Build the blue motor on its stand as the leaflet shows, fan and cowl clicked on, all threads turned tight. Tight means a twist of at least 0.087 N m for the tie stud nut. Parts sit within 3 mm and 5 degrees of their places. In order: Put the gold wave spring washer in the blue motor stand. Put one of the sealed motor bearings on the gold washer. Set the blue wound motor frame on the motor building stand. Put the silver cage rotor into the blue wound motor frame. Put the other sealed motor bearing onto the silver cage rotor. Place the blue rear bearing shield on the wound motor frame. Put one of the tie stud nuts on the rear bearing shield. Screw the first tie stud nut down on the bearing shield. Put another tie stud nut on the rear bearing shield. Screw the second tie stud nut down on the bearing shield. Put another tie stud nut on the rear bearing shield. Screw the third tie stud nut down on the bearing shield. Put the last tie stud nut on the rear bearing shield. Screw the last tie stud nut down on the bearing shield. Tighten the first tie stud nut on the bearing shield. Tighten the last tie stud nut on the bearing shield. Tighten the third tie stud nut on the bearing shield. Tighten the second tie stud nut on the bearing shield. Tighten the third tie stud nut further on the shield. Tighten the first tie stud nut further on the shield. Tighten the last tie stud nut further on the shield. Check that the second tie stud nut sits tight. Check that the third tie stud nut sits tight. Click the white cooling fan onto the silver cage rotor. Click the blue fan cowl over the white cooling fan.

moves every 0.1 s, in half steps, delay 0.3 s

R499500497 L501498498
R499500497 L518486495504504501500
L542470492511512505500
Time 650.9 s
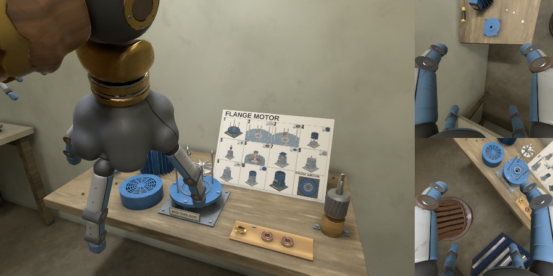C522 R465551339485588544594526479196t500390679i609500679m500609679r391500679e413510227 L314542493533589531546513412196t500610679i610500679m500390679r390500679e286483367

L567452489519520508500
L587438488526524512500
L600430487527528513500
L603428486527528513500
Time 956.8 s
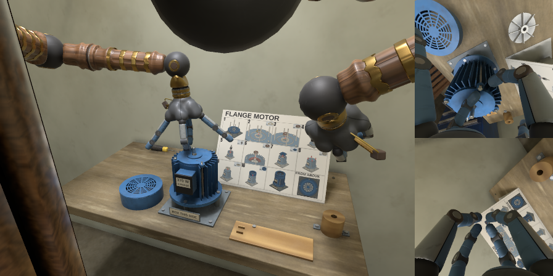C522 R586567406554557562417527548019t500481679i519500678m500519678r480500678e608466304 L478592454509599493507506600030t500525663i645500658m500475663r354500657e368509462

Lt500499500
Lt500499500
Lt500499500
Lt500499500
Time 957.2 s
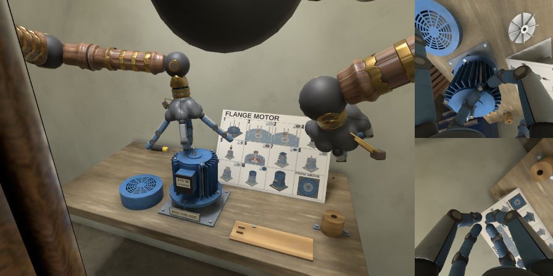C522 R586567406554557562417527548019t500481679i519500678m500519678r480500678e608466304 L478592454509599493507506600027t500524663i645500658m500477663r354500657e368509462

hold
L495500497499484502500t500495500m500504500
L494498494497454508500t500495497i499500500m500508495r502500501
L495498489496432514500t500489492i497500503m500518488r505500504
L497498491495420516500t500485488i493500506m500524481r507500506e528508502
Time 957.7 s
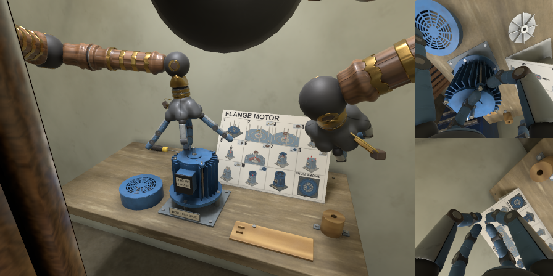C522 R586567406554557562417527548019t500481679i519500678m500519678r480500678e608466304 L478592454509599493505506600024t500522663i645500658m500478663r354500657e368509462

L496500495492410519500t500490493i492500506m500516489r508500506e528508502
L497500501490402519500t500507507i505500495m500488509r496500497
L498500499487398516500i507500494m500488509e515526496
L497498501487398513500t500508507i509500492r493500494
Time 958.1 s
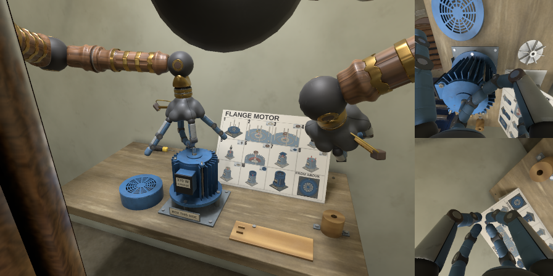C522 R586567406554557562417527548019t500481679i519500678m500519678r480500678e608466304 L478591452503600493453508588000t500510655i640500663m500494653r359500662e371511462

L496500499488398511500e489530491
L496498499490398508500t500501501r499500499
L496500499491400506500r497500497e473530487
L496500499494406506500
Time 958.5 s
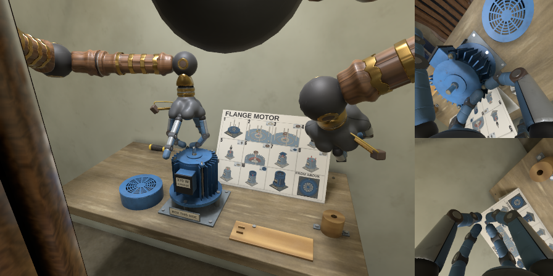C522 R586567406554557562417527548019t500481679i519500678m500519678r480500678e608466304 L478592452500599483404505529015t500517663i645500659m500483662r355500659e373516461

L497498498498438503500
L498498499500476500500
hold
hold
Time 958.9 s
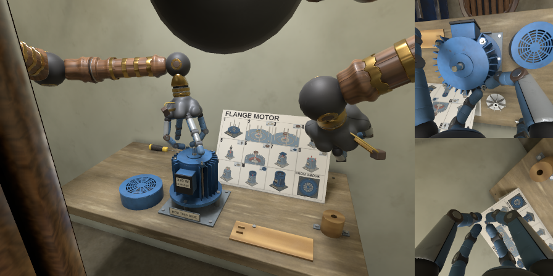C522 R585567406554557562417527548019t500481679i519500678m500519678r480500678e608466304 L477592452508598481409500459016t500518663i646500657m500483662r357500660e368522458

L497500498t500498500m500501501r497500497
Lt500494500m500504501
L497498498m500505500
L497498498t500497500m500506500r497500497
Lt500498498m500501499
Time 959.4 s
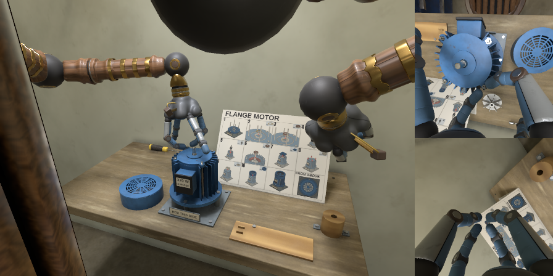C522 R586567406554557562417527548019t500481679i519500678m500519678r480500678e608466304 L478592452509598481411500455016t500518663i646500657m500483663r357500660e367524457

Lt500489491i497500503m500515488r499500499
Lt500481483i494500505m500527474r502500501
Lt500475476i492500506m500535463r505500504
Li492500506r506500505
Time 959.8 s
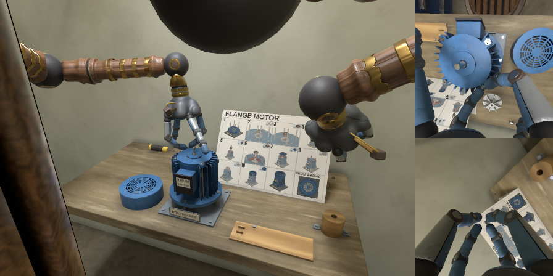C522 R586567406554557562417527548019t500481679i519500678m500519678r480500678e608466304 L477592452509598481411500455010t500515665i646500657m500486665r358500661e367524457

Lt500475476i492500506r505500504
L498498499500502500500i492500505r504500503
Li492500505
L498498499500502500500i492500505m500536462r503500502
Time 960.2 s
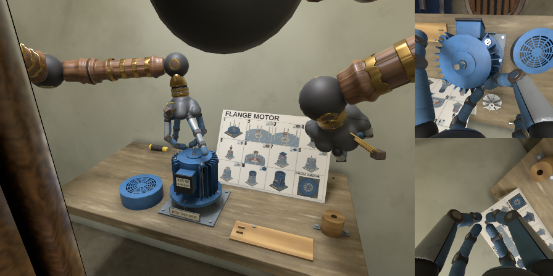C522 R586567406554557562417527548019t500481679i519500678m500519678r480500678e608466304 L477592452509598481411500455010t500514664i638500663m500485664r366500667e367524457

L498500499500504500500i493500504
L498500499501504498500i493500504
L498500499501504498500i493500504
hold
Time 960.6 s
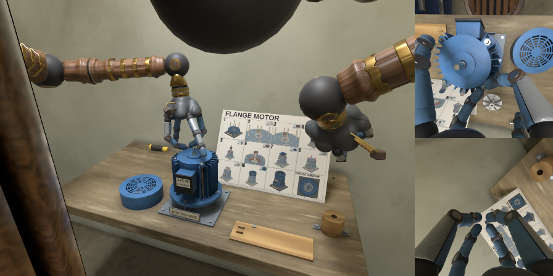C522 R586567406554557562417527548019t500481679i519500678m500519678r480500678e608466304 L477592452509598481410499456009t500514664i629500670m500485664r370500670e367524458

L497500501500502500500i494500503m501536462r501500500
L497500501500504500500i495500503
Lr502500501
L497500501501504498500r505500503
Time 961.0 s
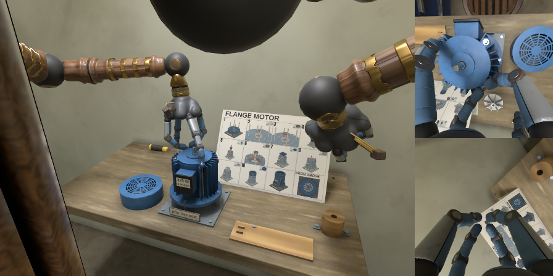C522 R586567406554557562417527548019t500481679i519500678m500519678r480500678e608466304 L477592452509598481409500458010t500514664i621500674m499485664r371500671e367524458

hold
L497502501500502500500
L497502501500504500500
hold
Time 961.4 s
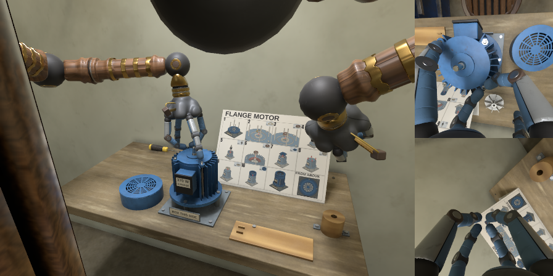C522 R586567406554557562417527548019t500481679i519500678m500519678r480500678e608466304 L477592452508598481408500461010t500514664i616500677m499485664r374500672e367523458

L497502501501504498500
hold
L497502501500502500500
L499502502500504500500
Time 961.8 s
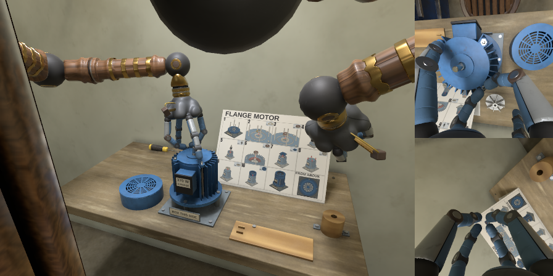C522 R586567406554557562417527548019t500481679i519500678m500519678r480500678e608466304 L477592452508598481407500462010t500514664i616500677m498485664r377500674e368523458

hold
L497502501501502498500
L496502502501504498500
hold
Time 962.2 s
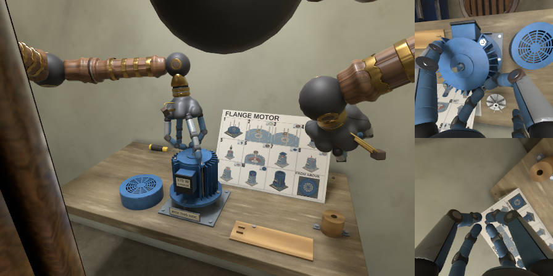C522 R586567406554557562417527548019t500481679i519500678m500519678r480500678e608466304 L477592452508598481406500465009t500514664i616500677m498485664r377500674e368523458

L498504503500502500500m504536462r501500500
L498504503500504500500
Lr502500501
L498502503501504498500r503500501e503494502
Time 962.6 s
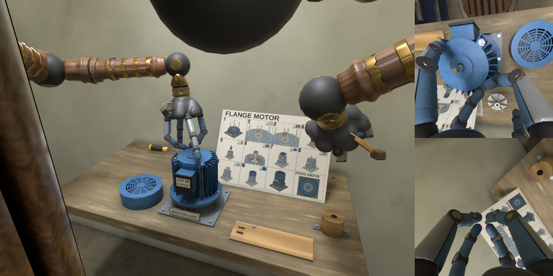C522 R586567406554557562417527548019t500481679i519500678m500519678r480500678e608466304 L477592452508598481406501467009t500514664i616500677m498485664r377500674e368523458

hold
L496502502500504500500
Lr504500501
L499502502503504499500
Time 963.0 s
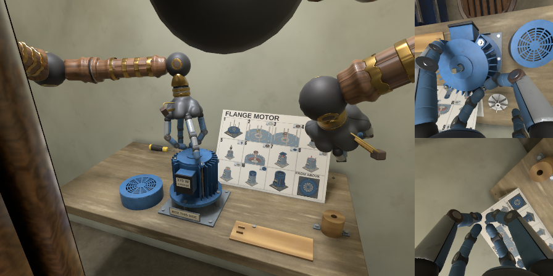C522 R586567406554557562417527548019t500481679i519500678m500519678r480500678e608466304 L477592452507598480405501469009t500514664i616500677m498486664r379500675e368522458

hold
L496502502501504498500
hold
L498502503500504500500
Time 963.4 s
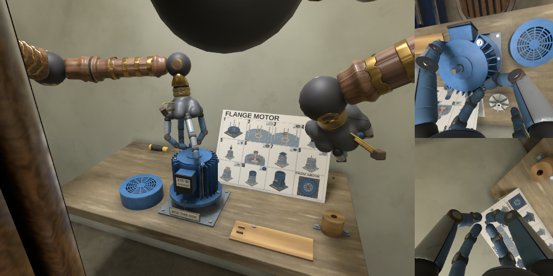C522 R586567406554557562417527548019t500481679i519500678m500519678r480500678e608466304 L477592452507598480404501471009t500514664i616500677m497486664r384500677e368522458

L498502503500506500500
L498502503503516499500
L498502503504526498500t499475477m506535462
L499502502502532497500
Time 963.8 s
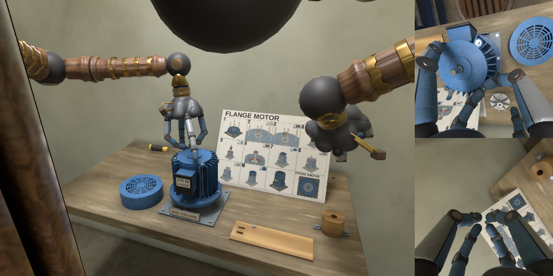C522 R586567406554557562417527548019t500481679i519500678m500519678r480500678e608466304 L477592452507598480404501474009t500514664i616500677m497486664r385500677e368522458

L497502501502534497500t499475476
L497502501504534498500e514484507
L498502499504532498500
L498502499504532498500t499475477m507535462
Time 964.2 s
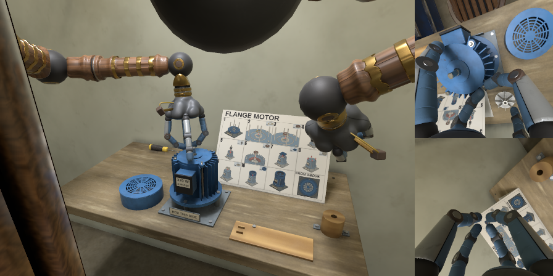C522 R586567406554557562417527548019t500481679i519500678m500519678r480500678e608466304 L477592452504598480401502490009t500514664i616500677m497486664r385500677e370521459

L498502499504534498500t499475476
L497502498504534498500t499475477
L498502496503534495500t499475476
L498502496503536495500t499475476
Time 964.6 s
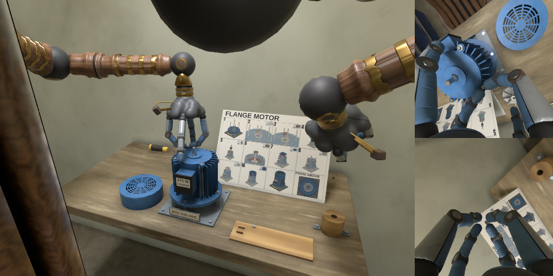C522 R586567406554557562417527548019t500481679i519500678m500519678r480500678e608466304 L477592452501598482401504514009t500514664i616500677m497486664r385500677e372518460

L496502495505536496500t499475476m509535462e507488504
L496502495505534496500t498475476
L496502495503532495500t499475476
L496502495502520497500t498476476m511535462
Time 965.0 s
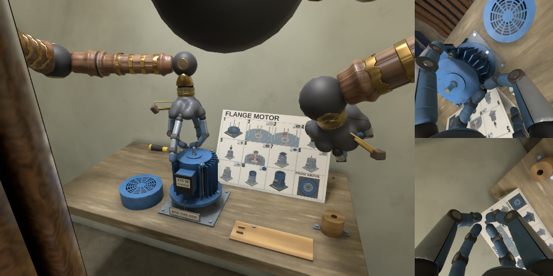C522 R586567406554557562417527548019t500481679i519500678m500519678r480500678e608466304 L478592452499599484408506538009t500514665i616500677m496486664r385500677e374516461

Lt498476477
Lt498477477m510531466
Lt500477480m503524477
L498500489500502500500t500503502i530500480m503495507r469500481
